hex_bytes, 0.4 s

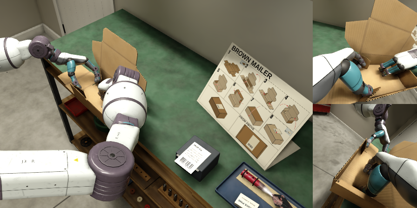R -201 1002 936, 5 100 6, -68 -1 73, 57, tips 21 19 154, 30 96 155, 6 96 155. L -319 974 1045, 43 67 -60, -73 -14 -67, 78, tips 22 -10 153, 30 -109 155, 6 -108 154. Base. Camera 1866, -1 73 68, 100 1 0

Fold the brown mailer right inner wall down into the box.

8008008008008008007B78008008008008008008008008005828D55158568807515C98028308008007F2800800800800800800800
